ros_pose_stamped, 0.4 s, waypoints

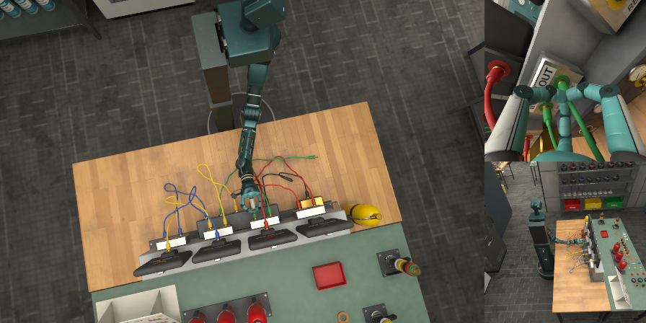R -77 -635 157, -1 -95 -32, 0 32 -95, 0, tips 0 -3 133, 8 5 134, -7 4 134. Base. Camera -122 -563 1482, 3 14 -99, 98 -22 0
pose: {position: {x: -0.0767, y: -0.6353, z: 0.1574}, orientation: {x: -0.003, y: -0.813, z: 0.583, w: 0.002}}
gripper: {position: 0.0000}
thumb: {thumb_x: 0.0000, thumb_y: -0.0034, thumb_z: 0.1334}
index: {index_x: 0.0081, index_y: 0.0047, index_z: 0.1345}
middle: {middle_x: -0.0072, middle_y: 0.0042, middle_z: 0.1342}
base: {forward: 0.0000, left: 0.0000, turn_left: 0.000}

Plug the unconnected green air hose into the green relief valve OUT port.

pose: {position: {x: -0.0766, y: -0.6353, z: 0.1579}, orientation: {x: -0.002, y: -0.813, z: 0.583, w: 0.001}}
gripper: {position: 0.0386}
thumb: {thumb_x: 0.0000, thumb_y: -0.0302, thumb_z: 0.1384}
index: {index_x: 0.0248, index_y: 0.0141, index_z: 0.1371}
middle: {middle_x: -0.0253, middle_y: 0.0148, middle_z: 0.1368}
